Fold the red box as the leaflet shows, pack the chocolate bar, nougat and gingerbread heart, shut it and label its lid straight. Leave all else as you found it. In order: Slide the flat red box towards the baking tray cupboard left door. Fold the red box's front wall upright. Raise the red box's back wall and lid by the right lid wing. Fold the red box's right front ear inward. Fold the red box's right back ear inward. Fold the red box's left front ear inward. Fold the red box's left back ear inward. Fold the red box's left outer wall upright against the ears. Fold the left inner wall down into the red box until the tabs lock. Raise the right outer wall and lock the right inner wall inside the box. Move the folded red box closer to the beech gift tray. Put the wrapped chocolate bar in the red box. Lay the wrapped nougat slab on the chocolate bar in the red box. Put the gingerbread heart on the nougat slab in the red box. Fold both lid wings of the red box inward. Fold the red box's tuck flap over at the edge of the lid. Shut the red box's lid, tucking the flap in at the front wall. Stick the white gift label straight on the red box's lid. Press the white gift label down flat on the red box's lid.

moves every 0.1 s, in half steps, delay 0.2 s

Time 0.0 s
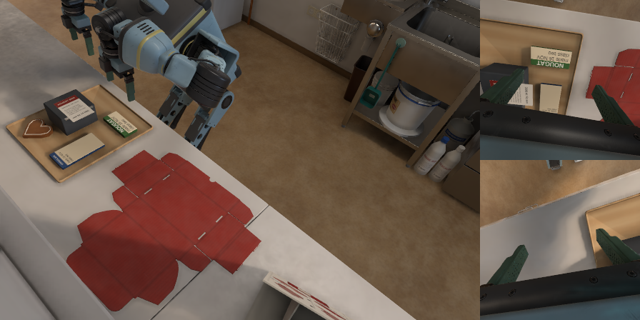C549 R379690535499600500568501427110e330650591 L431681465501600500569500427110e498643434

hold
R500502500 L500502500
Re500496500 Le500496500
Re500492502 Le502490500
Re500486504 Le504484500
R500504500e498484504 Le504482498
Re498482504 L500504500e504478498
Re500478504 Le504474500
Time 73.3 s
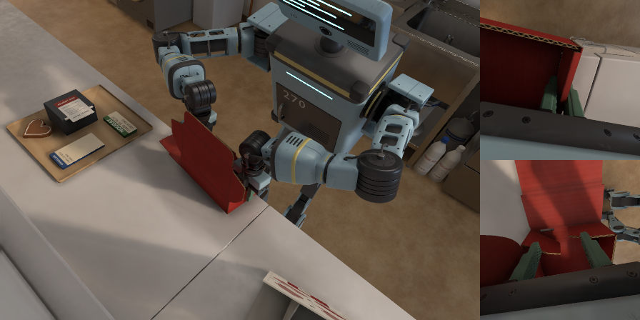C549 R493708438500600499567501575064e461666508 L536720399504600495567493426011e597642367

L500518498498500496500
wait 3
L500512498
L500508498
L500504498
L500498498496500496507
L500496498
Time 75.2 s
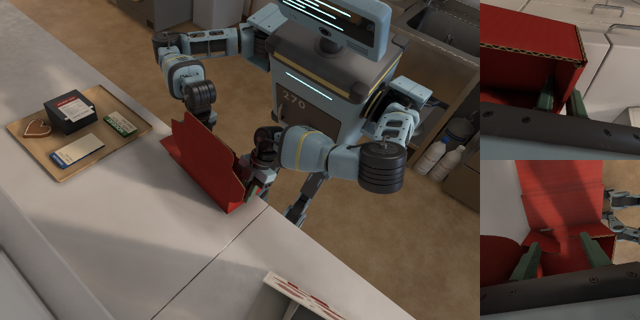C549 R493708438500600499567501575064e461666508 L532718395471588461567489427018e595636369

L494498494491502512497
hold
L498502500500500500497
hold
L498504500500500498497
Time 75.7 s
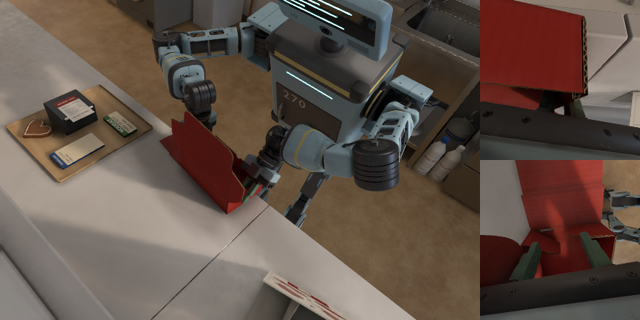C549 R493708438500600499567501575064e461665508 L530717394456574449567490427012e594636370

L498508500
L498516498
L500524498498498498500
L500530498
L500532498
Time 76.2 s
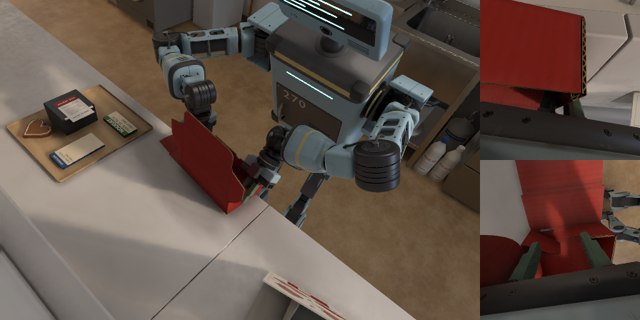C549 R493708438500600499567501575064e461665508 L530717394454574450567491426012e594637369

L500532498500498494507
L500532498
L500530496
hold
hold
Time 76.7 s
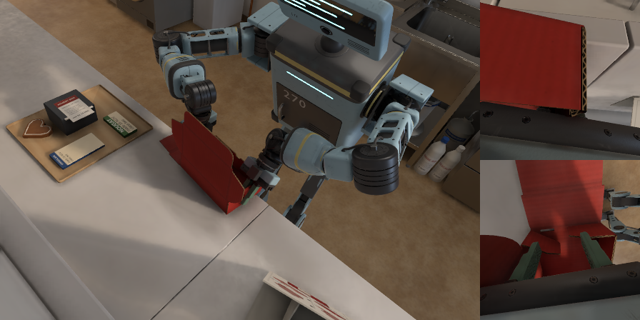C549 R493708438500600499567501575064e461665508 L530720394456575451567492426013e594639369

hold
L498528494
L498530494
L498532494
L500536494
L500536494
L500538494
hold
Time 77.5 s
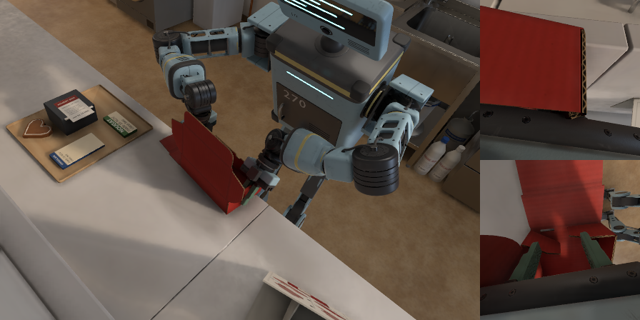C549 R493708438500600499567501575064e461665508 L530720394456576452567492426012e594639369

hold
L498532494490500502504
L498526494
L498516494e482506509
L496504494
L496492496490500502500
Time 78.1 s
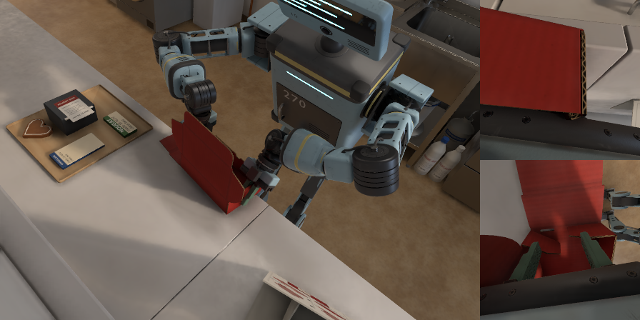C549 R493708438500600499567501575064e461666508 L531721394457576452567492426012e594639369

L496482496490500502512
L496482496
hold
hold
L498504498
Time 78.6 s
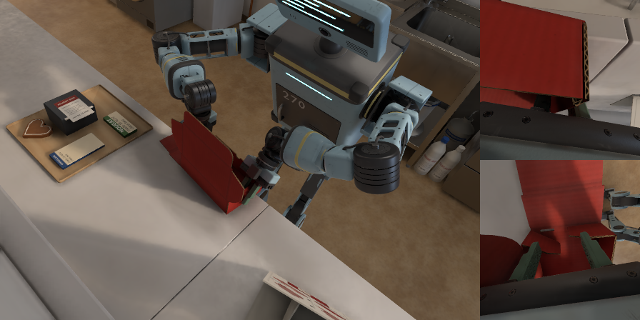C549 R493708438500600499567501574064e461666508 L530718394456575451567491427024e594637369

L498510498
L500516498
L502518498
L502520498
L502520498
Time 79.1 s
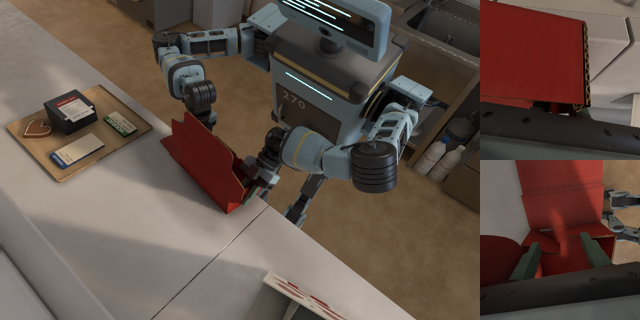C549 R493708438500600499567501575064e461666508 L530719394456574449567490427024e593638370

L502520496
hold
hold
hold
L502518496498500502494
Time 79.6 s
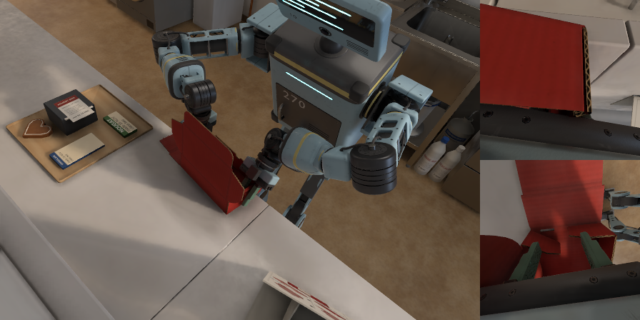C549 R493708438500600499567501575064e461666508 L530720394457575450567490427024e594639369

hold
L502516494496498502494
hold
L502516494494500500494
Le490504504
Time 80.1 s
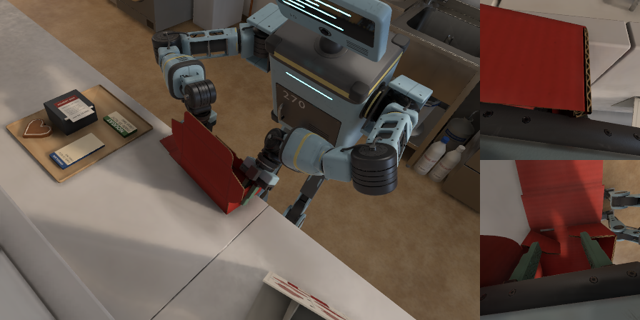C549 R493708438500600499567501575064e461666508 L530720394456575451567491427016e594639369

hold
L500516496496500502495
L500516496496500502495
hold
hold
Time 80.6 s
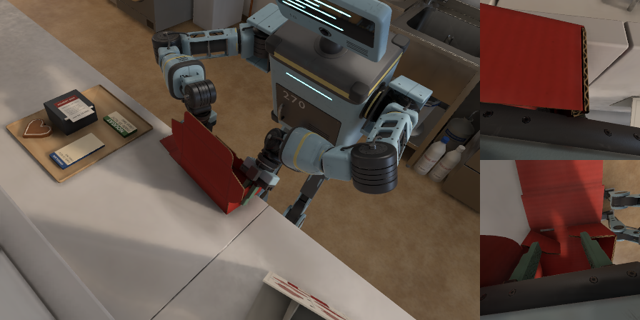C549 R493708438500600499567501575064e461666508 L530720394457575451568491427013e594639369

R502520504504502498500 L500516496494500500504
R502518504504504498503
R500518504504506498500
R498518506504510498504
R496518506504512498500
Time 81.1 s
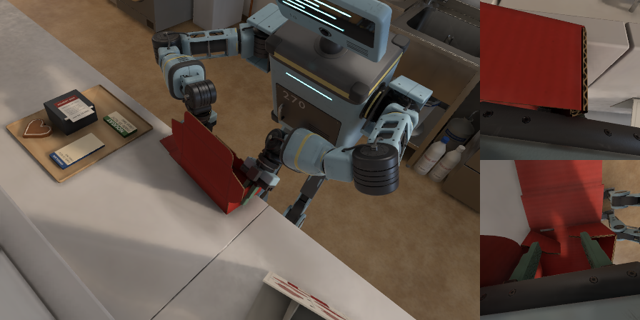C549 R493708438500600499568501574064e461666507 L530720394456575451568492427012e594639369

R494518506504512498505 L500518496492500498500
R494518506504510498500
R494520506502508500500
R496520504502506500500
hold
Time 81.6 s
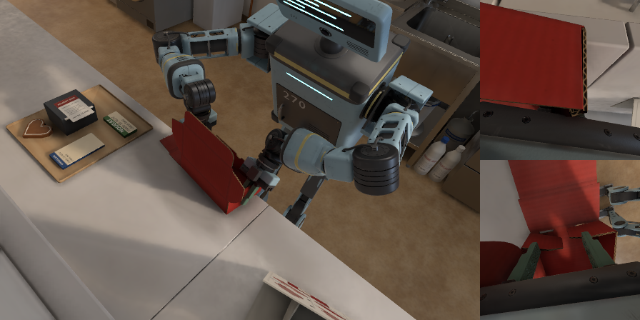C549 R493708439501600500573500569067e461666508 L530720394456575452567492426012e594639369

hold
R496518502 L500518496492500498490
hold
R496520500
R496520500502502500497 L502518494488498497500
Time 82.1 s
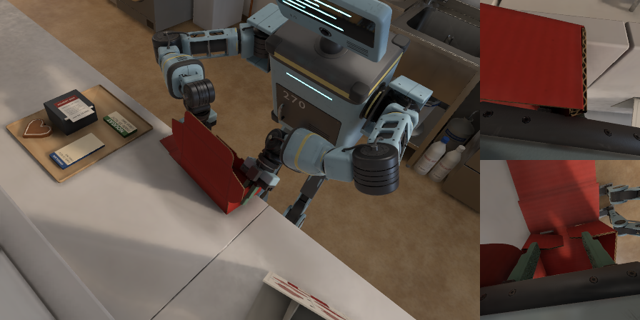C549 R492708439501600500573499568068e461666508 L530720394455576452567493426011e595639369

R494520498 L502518494486498495500
L502518494486498493500
hold
L502518494486496493500
hold
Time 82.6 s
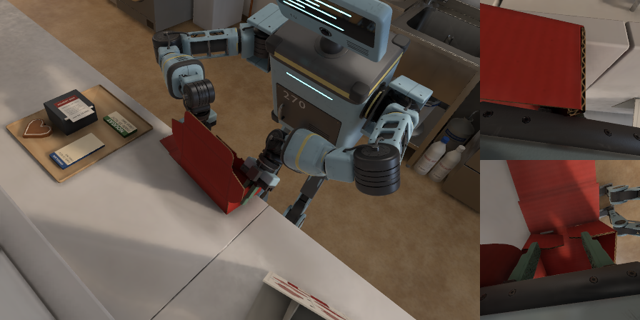C549 R492708439501600500574499568066e461666508 L530720394455575452566492426011e595639369

L502518494486496493500
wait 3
L502518494486496495509
R494520496 L502516494
R496520498502500500497 L500514494490496501509
L498512494492496504500
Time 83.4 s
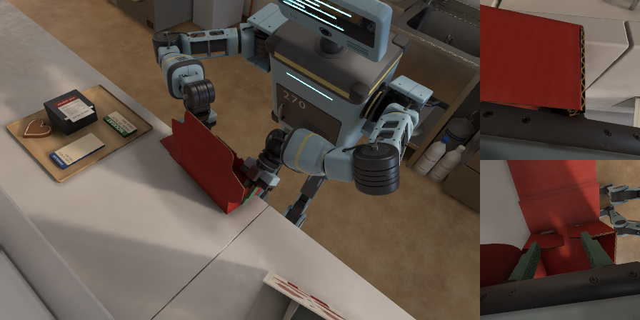C549 R492708439501600500574500568064e461666508 L530720394456575450566489425013e593638369

L496510492492496506500
R498518500 L496508492492496508500
L496506492492498508500
L496506492492498508500
L496512492
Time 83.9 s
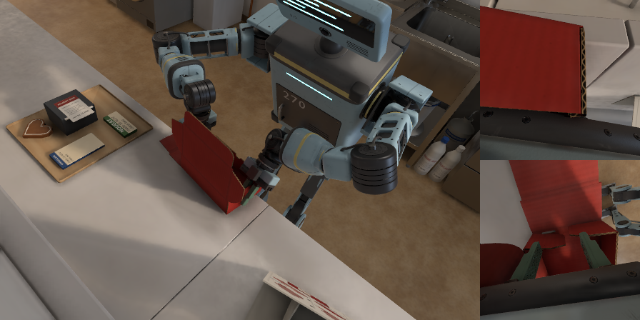C549 R492708439499600499573501568061e461666508 L530720393454573450567491426013e594639369

L498520492
R498518500504502496500 L498524492
L498530492e488516505
L500534492e486520505
L500538492e486524505
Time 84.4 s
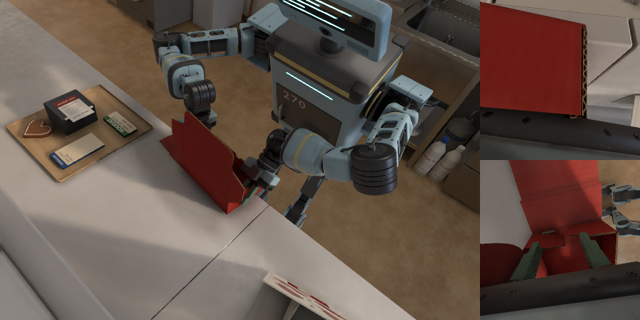C549 R492708439499600499574501568061e461666508 L530719393453572449567491426013e594640369

L499542490
L499544490
L499546488
L499546488
hold
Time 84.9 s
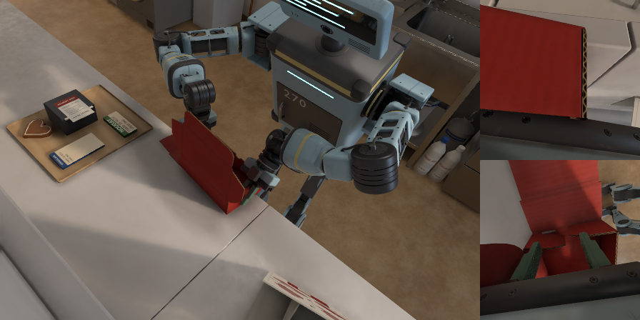C549 R492708439499600499574501567061e461666508 L530720394455574450567492426013e594639369

R496518500
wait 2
L497538488488500509490
L497532488
L495520488
R496514500 L496508490486500505495
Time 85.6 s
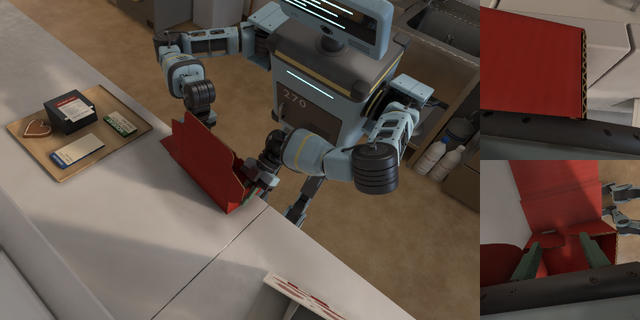C549 R492708439500600499574501568061e461666508 L530720394455575451568493427011e595640369

R494492502 L496494490484502505495e486494509
R492466506504504496490 L494482492484502505515e488484509
R491456518501518490500 L498482494
R492460530501534482481 L500494498494500498500
R490480543501550474500 L502502502513498479500
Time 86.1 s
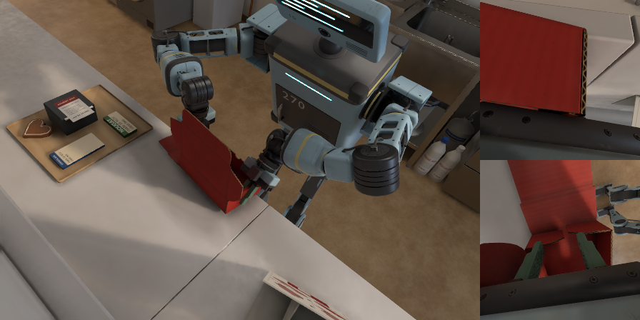C549 R491703440503600500577498563051e460664510 L529718393452572449567493426009e595638369

R489494551498562468480e498500586 L504502504534498460500
R489498555498566466500e503498602 L504498506548498454500
R491498555498568466480 L506498510552498453500
R491502555498568466500 L506500510554498453500
R487510559498568466500 L504502510550498455474
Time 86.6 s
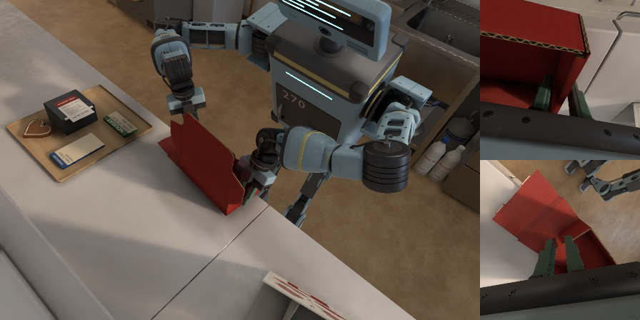C549 R488699453528595489595474515003e460663533 L530717394480595475567495426026e599634367

R481530565498566466500 L502502508533500472500
R476552573498566466500
R474566577498566466500
R474568577498562468500
R477556561499550474500 L502502500
